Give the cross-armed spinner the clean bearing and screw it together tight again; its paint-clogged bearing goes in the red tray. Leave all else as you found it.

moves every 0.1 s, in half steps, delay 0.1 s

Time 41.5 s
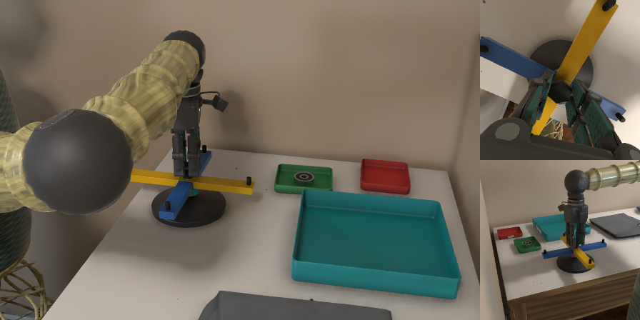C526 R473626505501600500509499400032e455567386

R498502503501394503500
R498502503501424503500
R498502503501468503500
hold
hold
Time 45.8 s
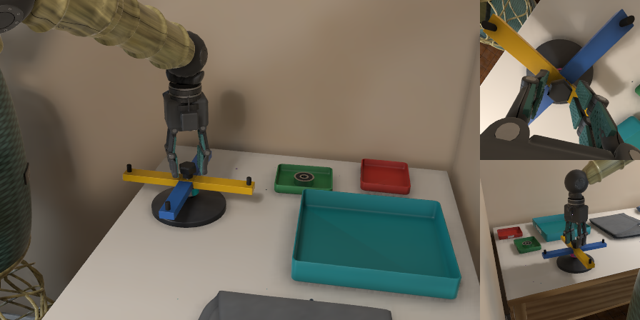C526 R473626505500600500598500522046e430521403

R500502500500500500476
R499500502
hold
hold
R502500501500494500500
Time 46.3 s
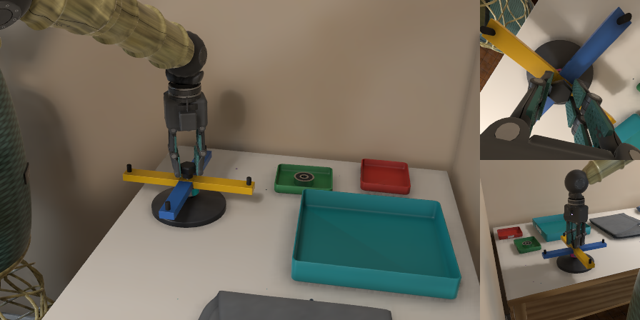C526 R473626505500600500598500520032e430521404

R500500500498460499500
R500500500500418500500
R500500500500398500500e538558463
R499500502501392498500
R499500502500394500500
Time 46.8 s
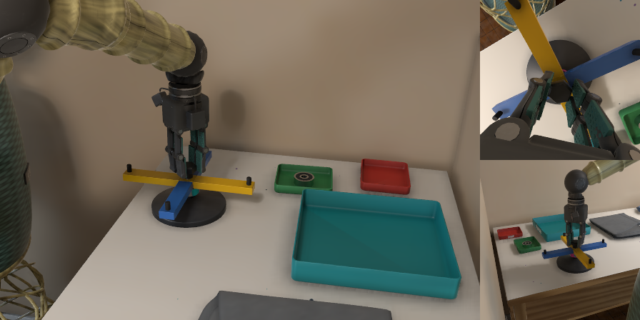C526 R473626505500600500575500566032e435528398

R499500502500392500500
R499500502503394499500
R499500502502394501500
R499500502500394500500e527548482
R499500502503394499500
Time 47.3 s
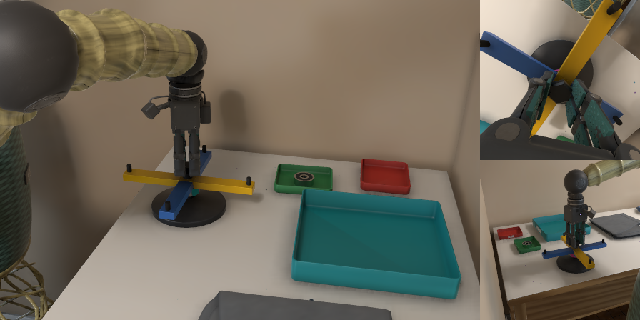C526 R473626505500600499484501599032e442540393

R499500502502394501500
R499500502502394501500
R499500502502394501500
R499500502502394501500
R499500502502392501500
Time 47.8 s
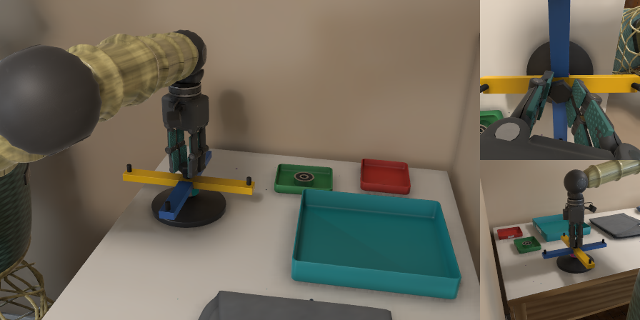C526 R473626505500600499408501540032e448551389

R499500502502392501500e518540491
R499502502502394501500
R499502502502394501500
R498502503502394501500
R498502503502394501500
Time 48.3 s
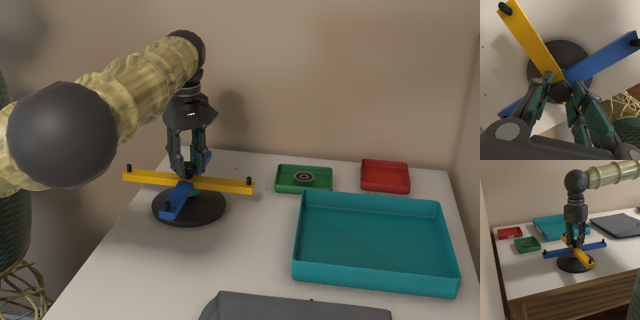C526 R473626505501600499418500443032e452560387

R498502503501394503500e517534497
R498502503501394503500
R498502503501394503500
R498502503501394503500
R498502503501392503500
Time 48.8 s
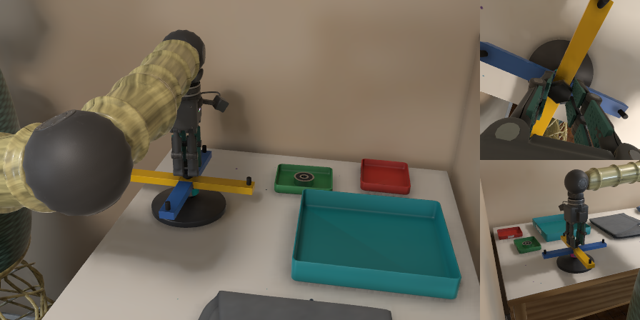C526 R473626505501600500503500400032e455568386

R498502503501398503500e513530499
R498502503501434503500
R498502503501474503500
hold
hold
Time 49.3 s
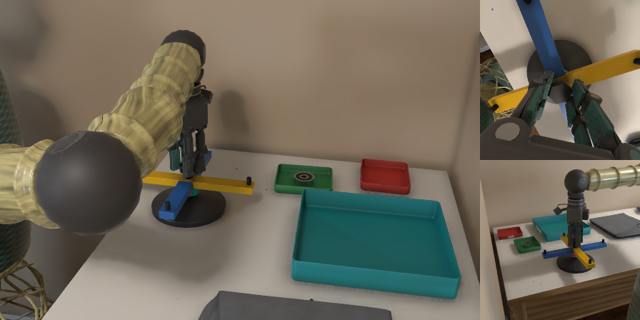C526 R473625505501600500567500426032e457573386

R499500502500500500500
hold
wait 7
R500500500500500500514
hold
hold
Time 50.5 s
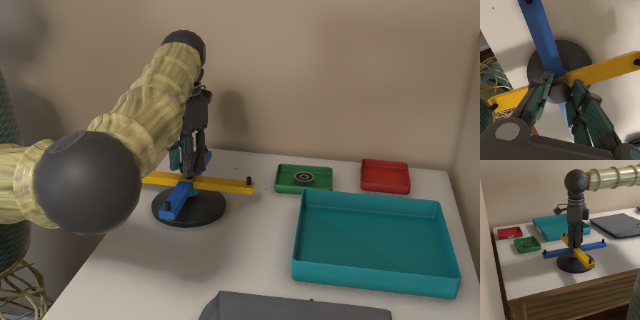C526 R473625505501600500568500426032e457573386

hold
R499500502500522500500
R498500503499560502500
R498500503499588502500
R499500502500600500500
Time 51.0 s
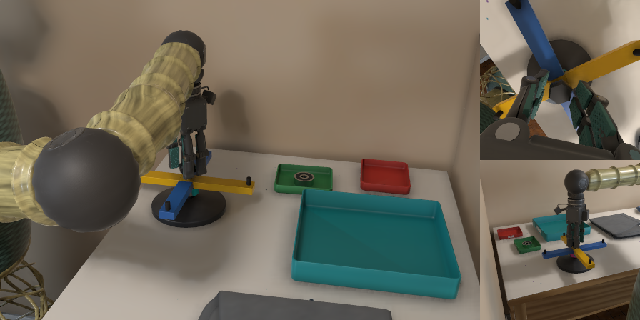C526 R473626505500600500551500414046e457571386

R500500500500602500500e490480500
R500498500499606502500
R500500500499606502500
R499498502498606499500
R497498501498606499500e489474502
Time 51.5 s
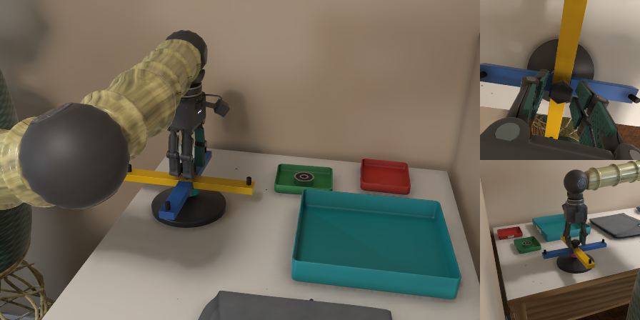C526 R473626505500600500457500410046e454564387

R500498500500606500500
R500500500500606500500
R500498500500606500500
R499498502500606500500
R500500500500606500500e486472507
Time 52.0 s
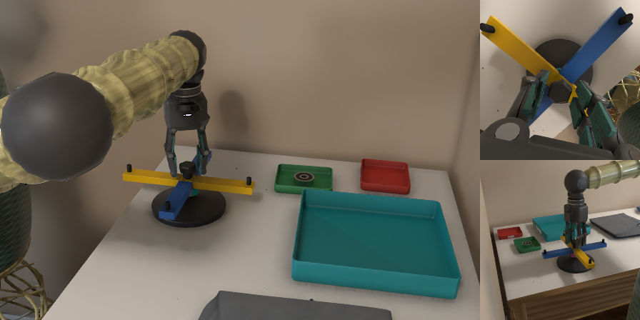C526 R473626505500600500401500488046e450556388

R500500500499606502500
R500500500499606502500
R499498502498606499500
R499498502498606499500e480464511
R500498500500606500500
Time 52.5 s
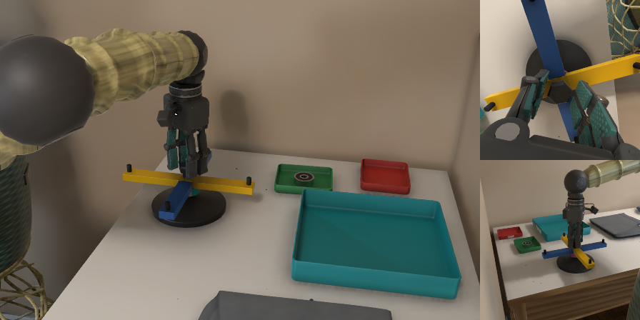C526 R473626505500600500437500578046e445546390

R502500501500606500500
R500498500500606500500
R499498502498606499500e476458518
R500498500500606500500
R500500500500606500500
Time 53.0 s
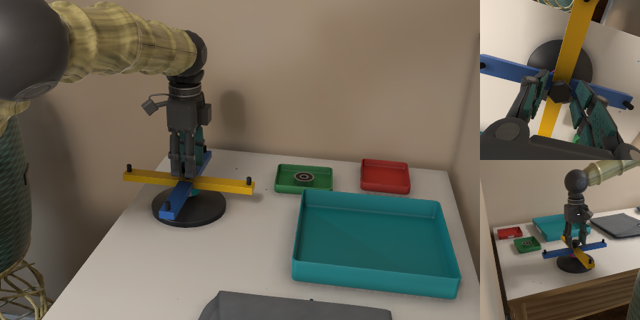C526 R473626505500600500532500595046e439536394

R500498500500606500500
R499498502500606500500
R501498503500592500500
R500498500499552502500
R500498500500516500500
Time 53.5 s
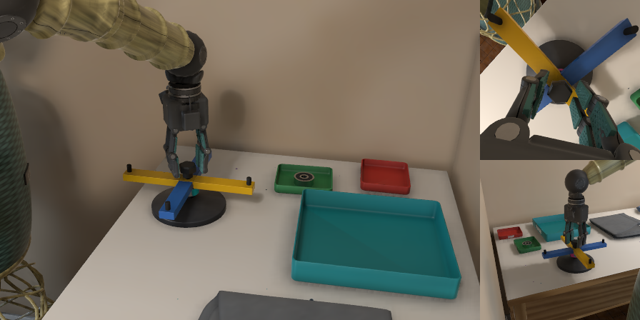C526 R473626505500600501596500527046e430522403

R500500500500502500500
R500500500500500500476
hold
hold
hold
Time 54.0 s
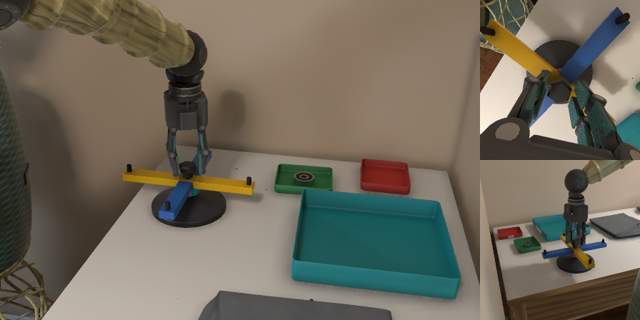C526 R473626505500600501598500520033e429521403

hold
hold
R500500500498486499500
R500500500498446499500e525532478
R500500500500410500500
R500500500500396500500
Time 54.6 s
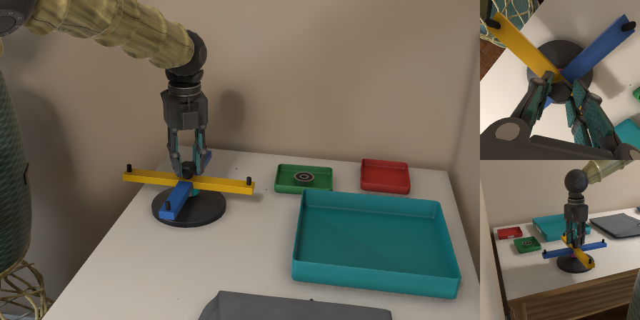C526 R473626505500600500593500537032e432524401

R500502500500392500500
R499502502500392500500
R499502502501392498500
R499502502502392501500
R499502502502392501500e527552478
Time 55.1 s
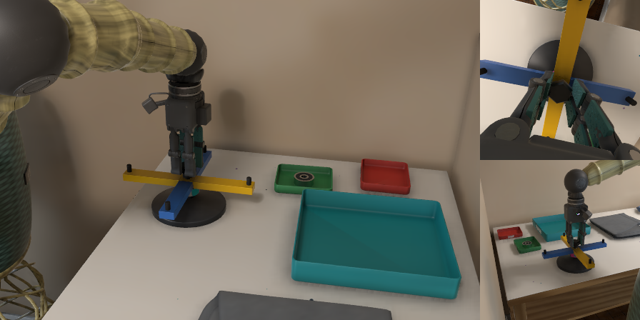C526 R473625505500600500519500598032e440537394

R499502502503394499500
R499502502502394501500
R499502502502392501500
R499502502502392501500
R499502502502392501500
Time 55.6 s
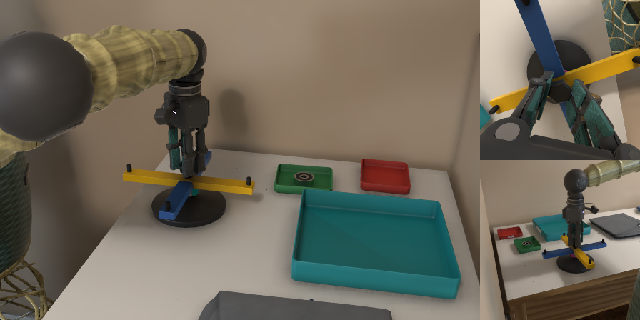C526 R473625505500600499427501569032e446548390

R499502502502392501500e521544487
R499502502502394501500
R499502502502392501500
R499502502502392501500
R498502503502394501500
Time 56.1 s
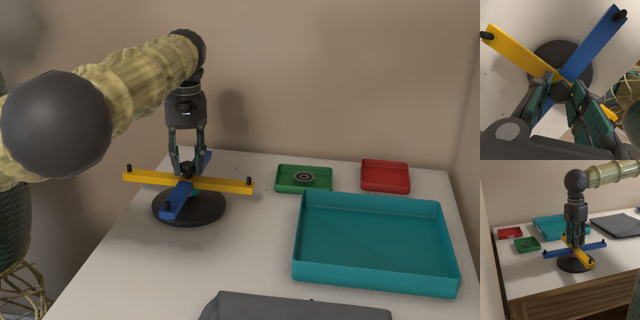C526 R473625505501600499403501475032e451557388

R498502503502394501500e516536494
R498502503501392503500
R498502503501392503500
R498502503501392503500
R498502503501394503500
